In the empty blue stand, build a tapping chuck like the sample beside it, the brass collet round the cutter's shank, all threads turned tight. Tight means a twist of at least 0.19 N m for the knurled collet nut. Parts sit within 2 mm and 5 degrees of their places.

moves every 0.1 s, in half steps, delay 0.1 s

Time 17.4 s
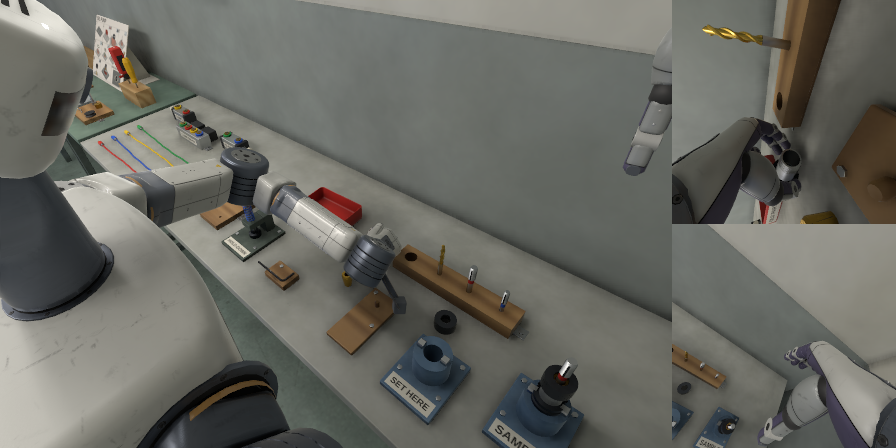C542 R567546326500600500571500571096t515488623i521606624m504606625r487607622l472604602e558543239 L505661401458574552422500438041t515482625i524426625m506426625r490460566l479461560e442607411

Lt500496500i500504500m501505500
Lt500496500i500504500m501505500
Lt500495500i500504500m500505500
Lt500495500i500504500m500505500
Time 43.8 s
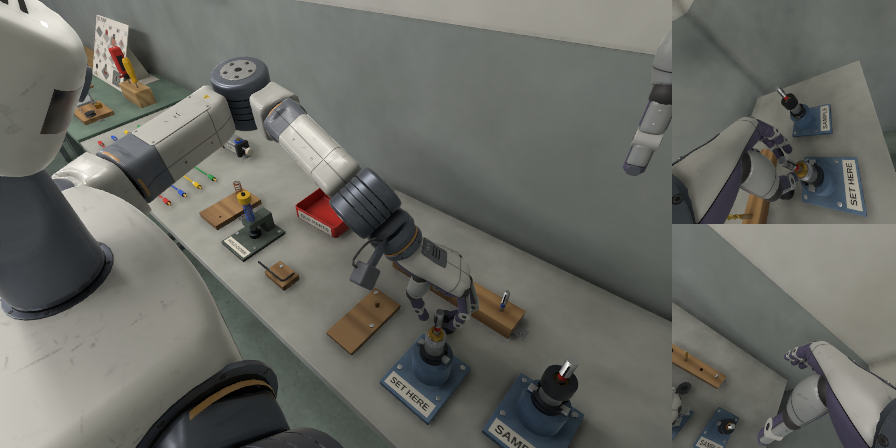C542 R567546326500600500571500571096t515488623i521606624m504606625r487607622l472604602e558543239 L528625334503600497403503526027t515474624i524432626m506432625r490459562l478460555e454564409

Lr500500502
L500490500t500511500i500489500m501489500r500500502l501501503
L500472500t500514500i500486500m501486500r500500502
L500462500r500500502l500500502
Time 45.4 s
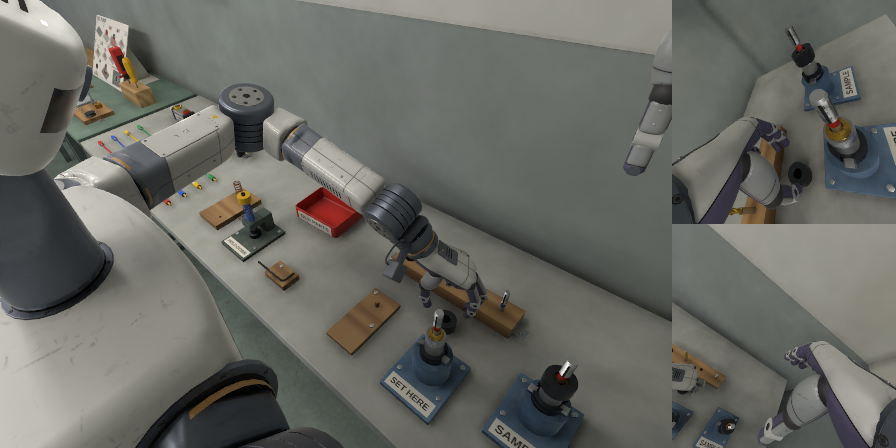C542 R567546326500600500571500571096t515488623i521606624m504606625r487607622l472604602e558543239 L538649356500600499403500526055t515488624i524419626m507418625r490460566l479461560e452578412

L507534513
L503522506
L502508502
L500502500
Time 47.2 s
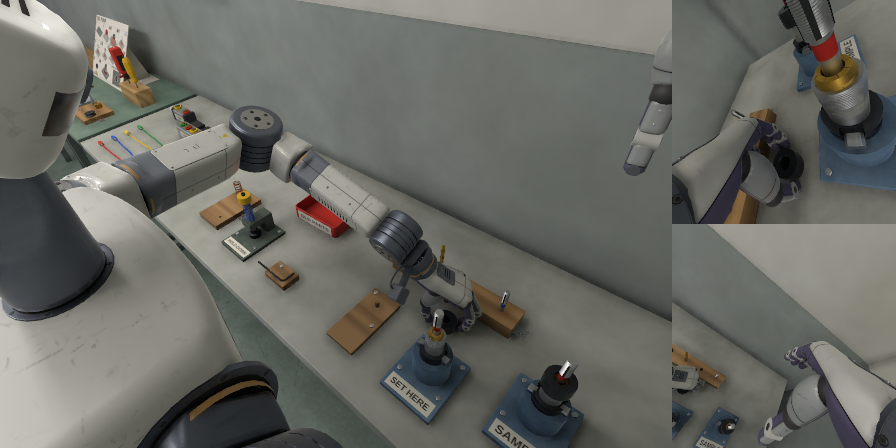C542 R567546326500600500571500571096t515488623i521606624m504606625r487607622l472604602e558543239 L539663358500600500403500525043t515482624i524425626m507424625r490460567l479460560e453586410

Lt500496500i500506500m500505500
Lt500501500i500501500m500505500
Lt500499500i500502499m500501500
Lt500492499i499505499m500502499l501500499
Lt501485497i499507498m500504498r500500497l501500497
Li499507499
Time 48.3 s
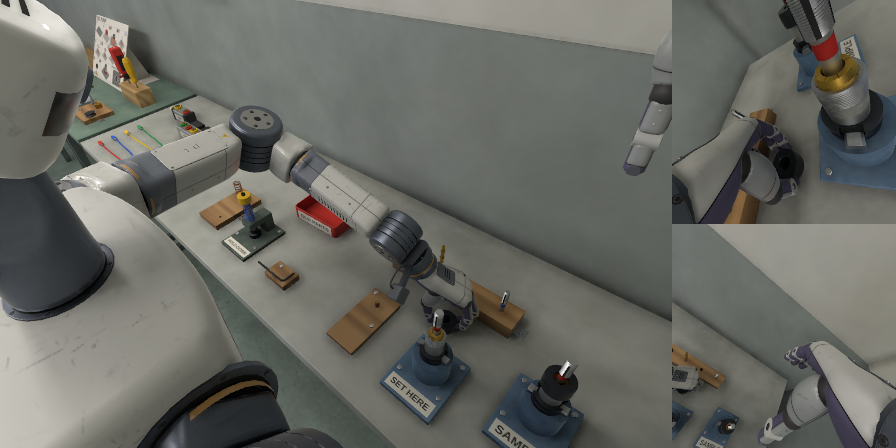C542 R567546326500600500571500571096t515488623i521606624m504606625r487607622l472604602e558543239 L539663358500600500403500525035t515479624i524429625m506429625r490460561l479460555e453586410

L500486500498496500500t501485497i499509499m500506498l500500498
L500464500498486500500r500499497l500500498
L500434500500478500500t501484497i499509498l500499498
L500410500502472500500m499507498e501452504
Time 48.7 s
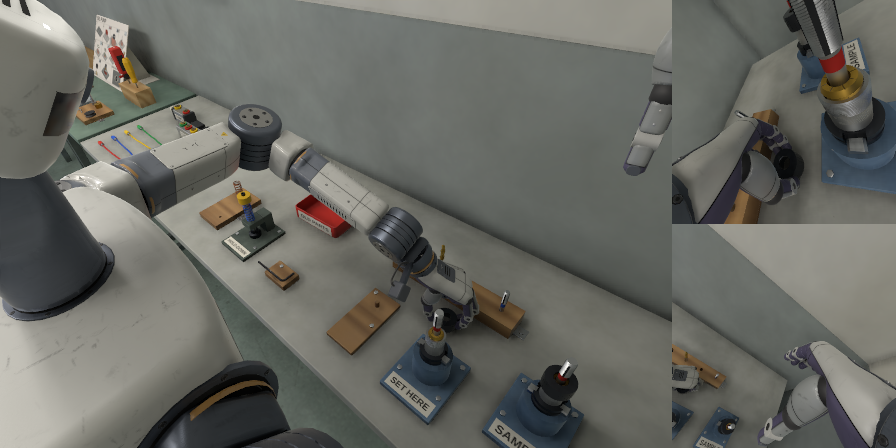C542 R567546326500600500571500571096t515488623i521606624m504606625r487607622l472604602e558543239 L539659358499600499402500519035t515479624i524429626m507429625r490460558l479460552e453583411

L499392496502468500500t502482496i499510497r499499499e504438501
L496386491500468500500l500499499e502436500
L492386481500468500500r500499499e510436490
L486388470500468500500r500498499e513436485
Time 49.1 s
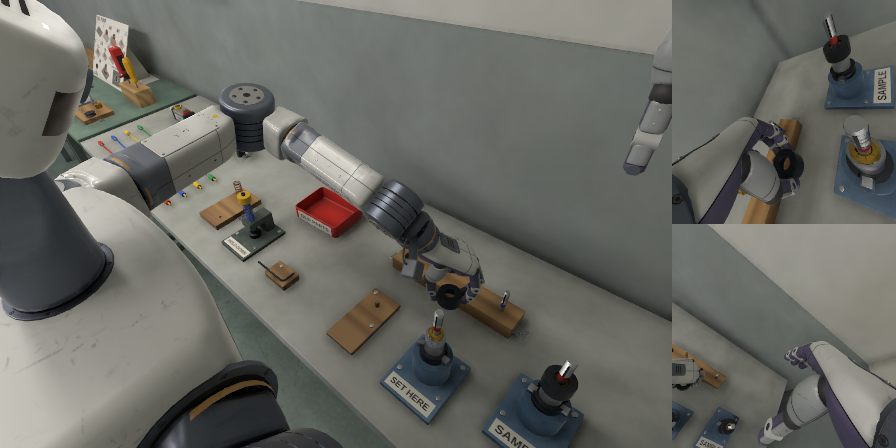C542 R567546326500600500571500571096t515488623i521606624m504606625r487607622l472604602e558543239 L539640357500600500400500500035t515479624i524429625m506429625r490459557l479459551e453574411

L479398455500468500500e523434473
L473406442500466500500e528434466
L469426433500468502500e536446456
L469444433500468502500e540456452
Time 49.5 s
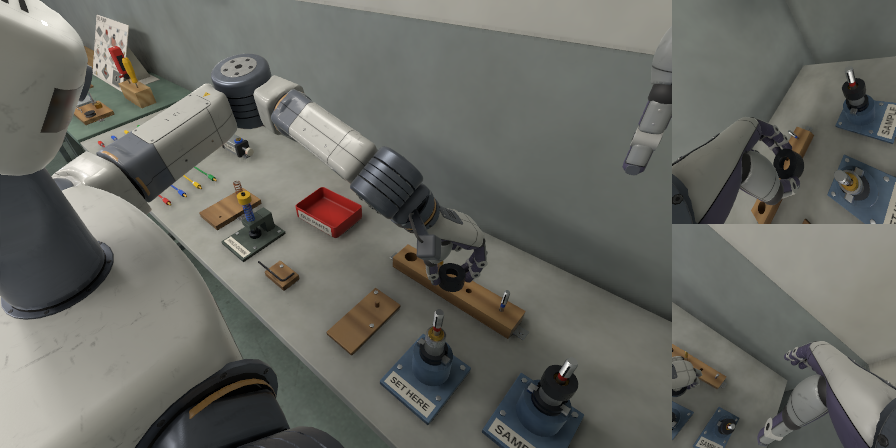C542 R567546326500600500571500571096t515488623i521606624m504606625r487607622l472604602e558543239 L534616347501600500404501473035t515479624i524429625m506429625r490457556l478459551e458558405

L472470440500468502500e541468449
L476496452500468500500e540480452
L483516467500470500500e533494461
L493524483500474500500e529512470
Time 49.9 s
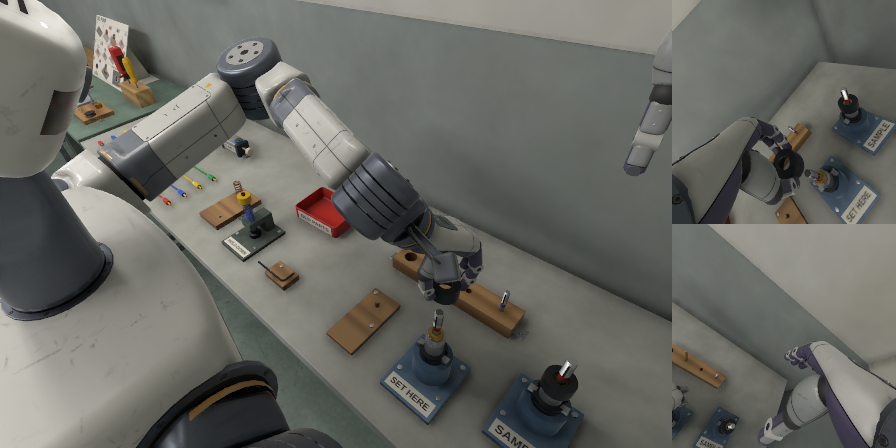C542 R567546326500600500571500571096t515488623i521606624m504606625r487607622l472604602e558543239 L528612336500600500412500452035t515479624i524429625m506429625r490457556l478459551e466553395

L499522494500480500500e520526486
hold
hold
hold
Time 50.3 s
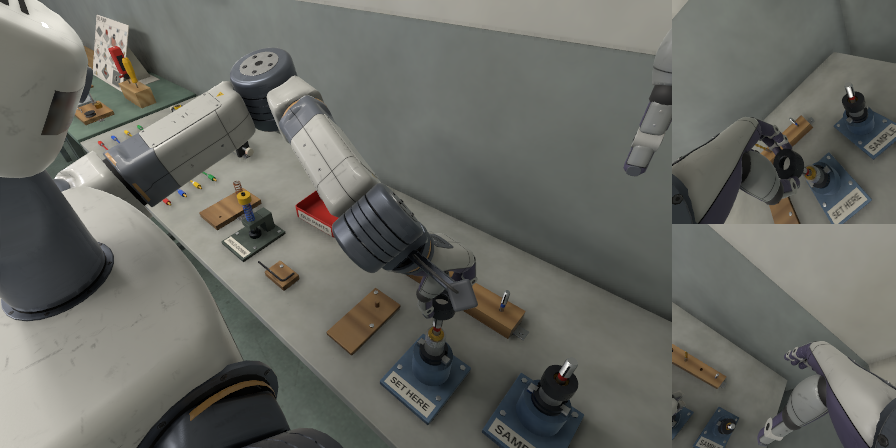C542 R567546326500600500571500571096t515488623i521606624m504606625r487607622l472604602e558543239 L528615334501600500418500442035t515479624i524429625m506429625r490457556l478459551e469557393

hold
L500520500500500502500
L500538500e507540505
L500550500t501482496i498510498m501508497e509558504
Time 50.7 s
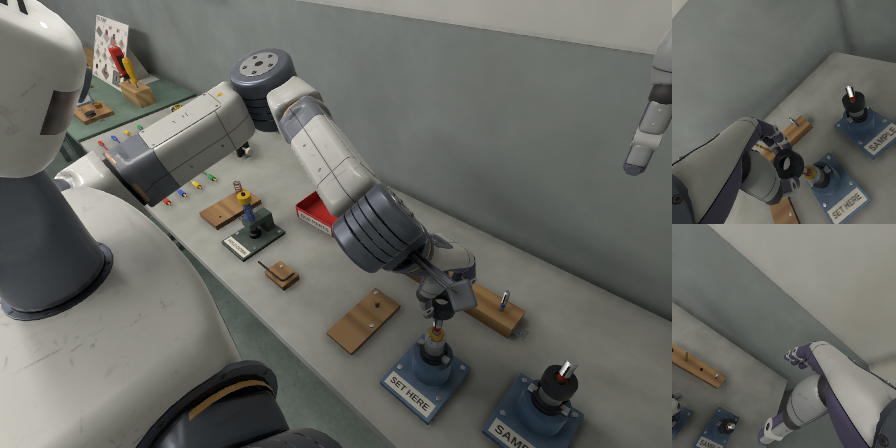C542 R567546326500600500571500571096t515488623i521606624m504606625r487607622l472604602e558543239 L528618334500600500418500442035t515479624i524429625m506429625r490457556l478459551e469560394

L500552502e507570505
L500550500e503572507
L498544500e503568504
L498536500e500550500
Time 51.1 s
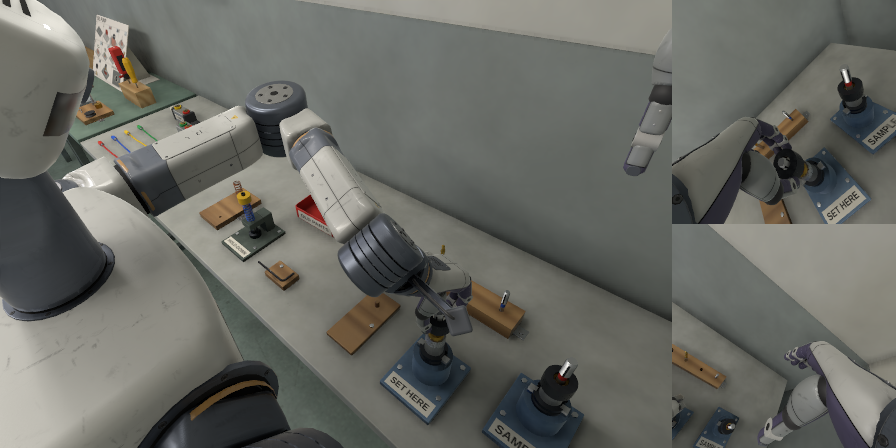C542 R567546327500600500571500571096t515488623i521606624m504606625r487607622l472604602e558542239 L528628334500600500418500443035t515479624i524429625m507430625r490457556l478459551e470574395

L500528500e498538502
L502520500e500524498
L500518500
hold
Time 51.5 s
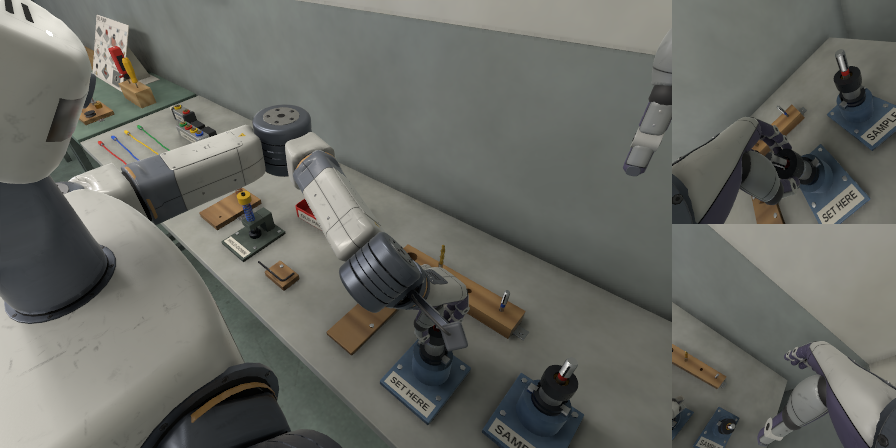C542 R567546326500600500571500571096t515488623i521606624m504606625r487607622l472604602e558542239 L528633334500600500418500443035t515479624i524429625m507430625r490457556l478459551e470580395

hold
hold
L500502500
hold
L500502500500526500500e483518520
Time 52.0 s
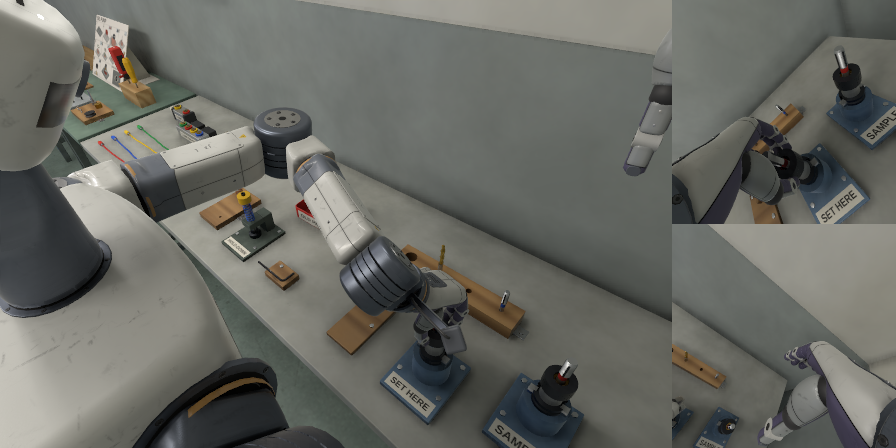C542 R567546326500600500571500571096t515488623i521606624m504606625r487607622l472604602e558542239 L528634334500600500418500443035t515479624i524429625m507430625r490457556l478459551e470580395

L500502500500570500500e455526550
L498502500500604500500
L498502500500616500500
L498502500498610498500e443484552
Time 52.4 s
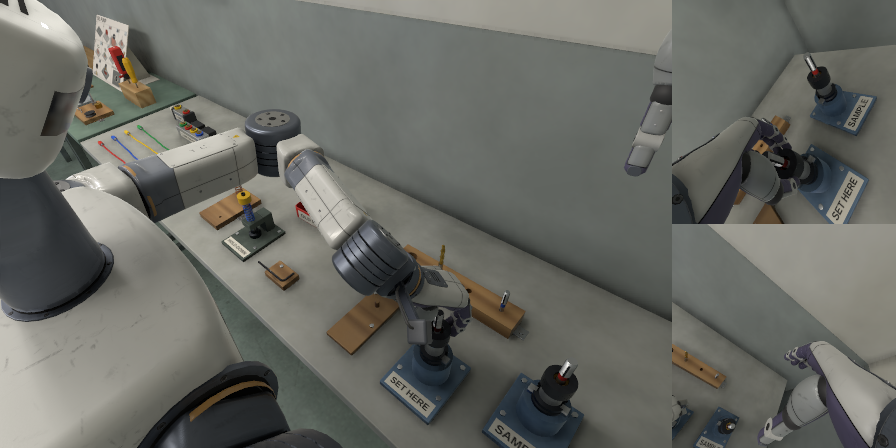C542 R567546326500600500571500571096t515488623i521606624m504606625r487607622l472604602e558543239 L528634334499600501400500490035t516479624i524429625m507430625r490457556l478459551e460583405

L498502500498600500500
L498502500500592500500
L498502500500588498500
L498502502498582498500
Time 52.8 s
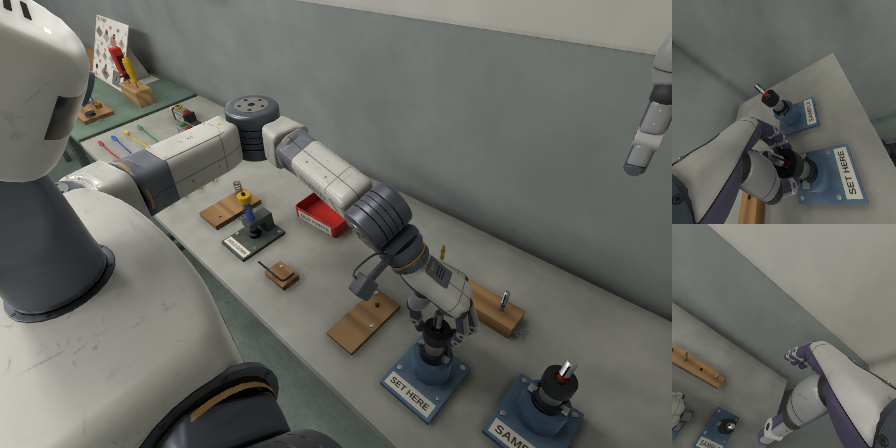C542 R567546326500600500571500571096t515488623i521606624m504606625r487607622l472604602e558543240 L528634334500600501418499557035t515479624i524429626m507429625r490457556l478459551e454580410

L498502502498582500500
L498502500500586500500e522526479
L498502500500592500500
L498502502500598502500
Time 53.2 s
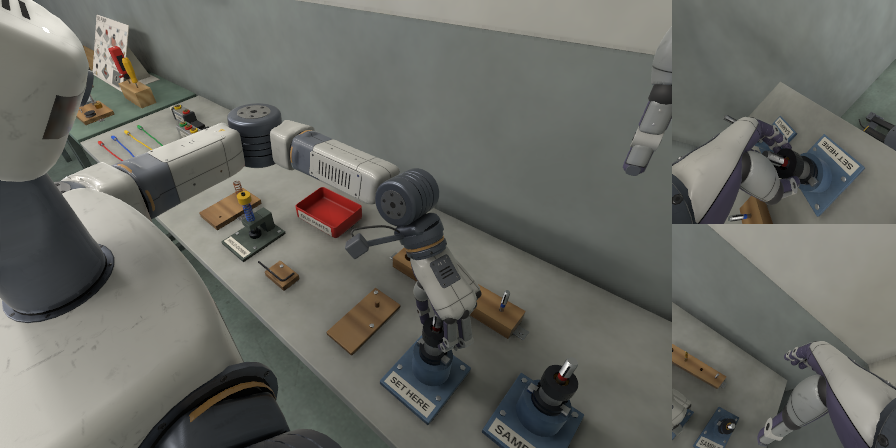C542 R567546326500600500571500571096t515488623i521606624m504606625r487607622l472604602e558543239 L528634334500600500456500590035t515479624i524429626m507429625r490457556l478459551e456584408

L498502502500608502500e561514437
L500502502500614500500
L500502502500616500500
L500504502502618500500t501490498i499506499m500504499e567488406
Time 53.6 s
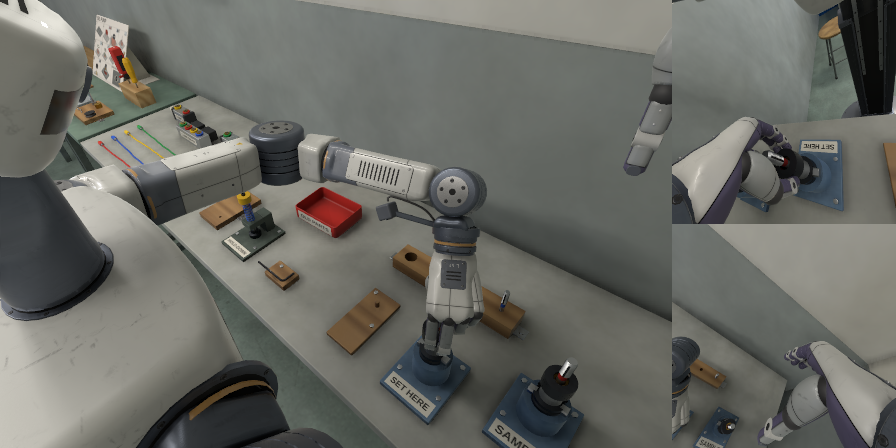C542 R567546326500600500571500571096t515488623i521606624m504606625r487607622l472604602e558543239 L528634334501600500538500592035t515479624i524429626m507429625r490457556l478459551e472587392

L498502502502618500500t500499500i500501500m500501500e565468404
L498502502502596502500t500502500i500498500m500498500e548458421
L500502502502552502500t500504500i500496500m500496500
L500502502502496500500t500505500i500492500m500493500r500501502l500501501
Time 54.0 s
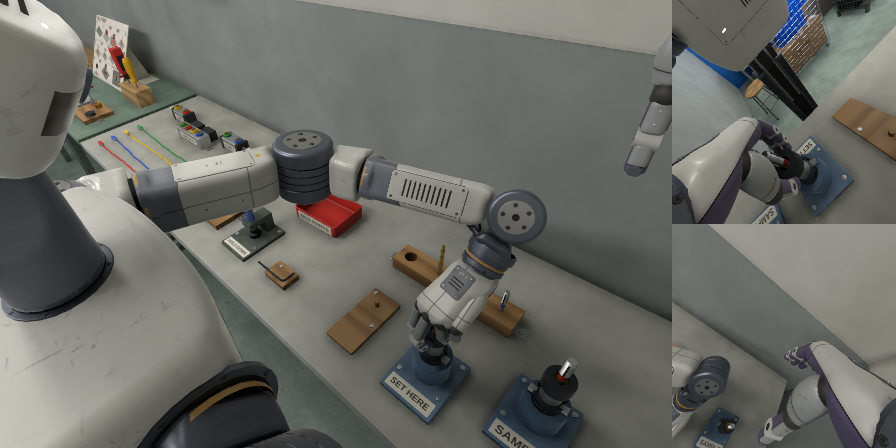C542 R567546326500600500571500571096t515488623i521606624m504606625r487607622l472604602e558543239 L528634334500600499588500548037t515481624i524428626m507429625r490457556l478459551e480582378

L500500502500438498500i500494500r500502504l500501503e471506552
L500500502500398500500t500502500r500501503l500502506
L500500502500384500500r500501506l501501505
L500500500500382500500
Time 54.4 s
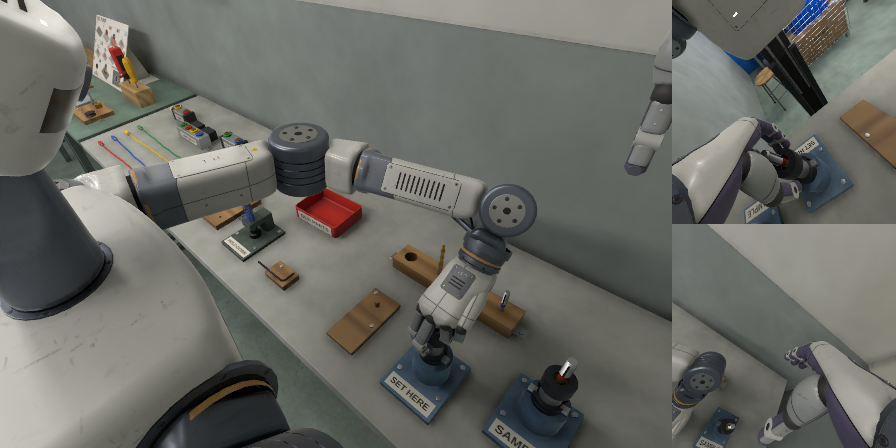C542 R567546327500600500571500571096t515488623i521606624m504606625r487607622l472604602e558543239 L528635334500600501561500579049t515485624i524421626m507422625r490459559l478460555e473584390

L500498500500380498500i500501500r500500504l501500502
L500498498498384498500r500500502l500500502e428488579
L500498498498394498500r500500502
L500498498498402498500l500500502
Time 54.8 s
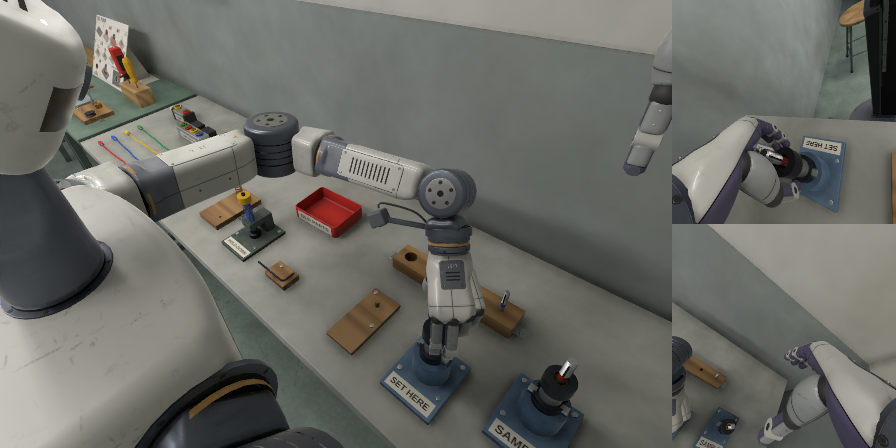C542 R567546326500600500571500571096t515488623i521606624m504606625r487607622l472604602e558543239 L528635334500600501484499599048t515485624i524422626m507422625r490459564l479461558e460582406

L500498498498412498500e465438531
L500498498498422498500r500501501
L500498498498426500500e491462506
L498500498498424500500e495524505
